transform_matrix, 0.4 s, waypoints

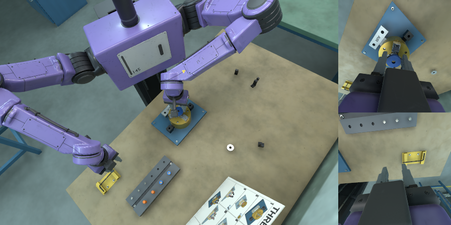R 400 -310 131, 0 0 -100, 45 -89 0, 40. L 296 33 110, 0 1 -100, 62 78 1, 41. Base. Camera 678 -67 898, -44 6 -90, 43 89 -15
right matrix: 0.891 0.455 0.000 0.400 0.455 -0.891 -0.002 -0.310 -0.001 0.002 -1.000 0.131; gripper: 0.040
left matrix: -0.783 0.621 0.004 0.296 0.621 0.783 0.006 0.033 0.001 0.007 -1.000 0.110; gripper: 0.041
base: 0.000 0.000 0.000

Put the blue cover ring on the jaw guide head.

right matrix: 0.891 0.455 0.000 0.400 0.455 -0.891 -0.002 -0.311 -0.001 0.002 -1.000 0.131
left matrix: -0.784 0.621 0.005 0.296 0.621 0.784 0.007 0.033 0.000 0.009 -1.000 0.100; gripper: 0.037
